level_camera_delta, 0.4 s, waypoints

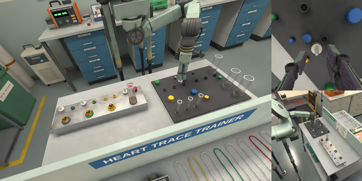R 206 451 542, 0 100 0, -30 0 -95, 39. Base. Camera 521, -8 71 70, 99 11 0

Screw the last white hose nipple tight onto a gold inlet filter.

R501532500500500500500 B500500500
